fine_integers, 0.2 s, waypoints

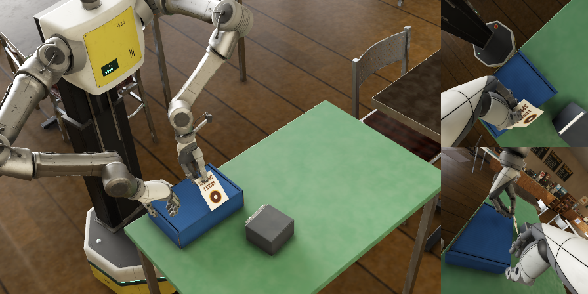R 539 -271 172, 0 0 -100, 49 87 0, 29, tips 15 28 134, 25 73 136, 7 74 135, -11 74 131. L 556 -89 167, 76 -27 -60, 59 -10 80, 0, tips 18 -44 134, 25 -57 135, 6 -56 135, -11 -52 131. Base. Camera 1500 -996 1536, -50 53 -69, 77 63 -8
53872,-27139,17212,7872,30412,21,2926,1485,2805,13427,2452,7323,13571,664,7380,13534,-1138,7407,13135,55649,-8880,16684,17931,14106,6124,0,1757,-4440,13370,2459,-5667,13455,646,-5629,13519,-1106,-5192,13145,0,0,0

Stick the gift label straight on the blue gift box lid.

54043,-25800,16725,7884,30381,37,2918,1441,2790,13425,2451,7343,13575,661,7411,13580,-1140,7400,13138,50803,-10366,16466,18038,13474,5995,0,1557,-5541,12970,2323,-5042,13215,631,-5138,13285,-1107,-5231,13145,3,2,0
